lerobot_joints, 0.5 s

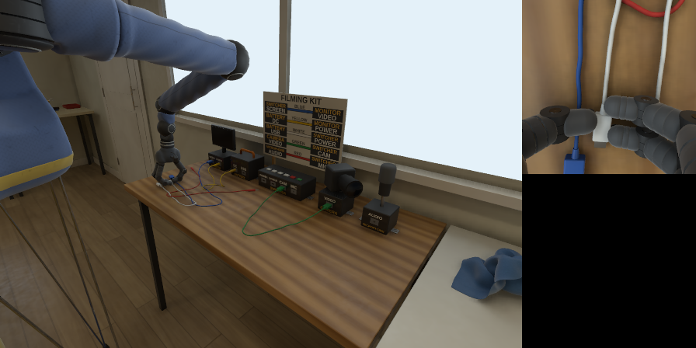R joints 82 14 -112 93 -65 -5 16, 677 54 3, -7 4 -100, -88 46 8, 7, tips 0 -23 157, 15 5 159, -15 10 159. Torso joints 821. Base. Camera -228 -840 540, 84 39 -38, 42 -91 -1
{"j1.pos": 82.3, "j2.pos": 14.2, "j3.pos": -112.5, "j4.pos": 93.1, "j5.pos": -64.6, "j6.pos": -4.8, "j7.pos": 16.0, "grip.pos": 5, "thumb_x.pos": 0.0, "thumb_y.pos": -22.5, "thumb_z.pos": 157.0, "index_x.pos": 15.2, "index_y.pos": 4.6, "index_z.pos": 159.2, "middle_x.pos": -15.2, "middle_y.pos": 9.8, "middle_z.pos": 159.5, "t1.pos": 821.1, "forward.pos": 0.0, "left.pos": 0.0, "turn_left.pos": 0.0}

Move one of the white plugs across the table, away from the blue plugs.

{"j1.pos": 84.0, "j2.pos": 14.8, "j3.pos": -112.0, "j4.pos": 95.1, "j5.pos": -65.1, "j6.pos": -3.4, "j7.pos": 16.7, "grip.pos": 0, "thumb_x.pos": 0.0, "thumb_y.pos": -4.3, "thumb_z.pos": 149.4, "index_x.pos": 15.2, "index_y.pos": -8.4, "index_z.pos": 152.5, "middle_x.pos": -15.2, "middle_y.pos": -5.2, "middle_z.pos": 152.7, "t1.pos": 821.9, "forward.pos": 0.0, "left.pos": 0.0, "turn_left.pos": 0.0}
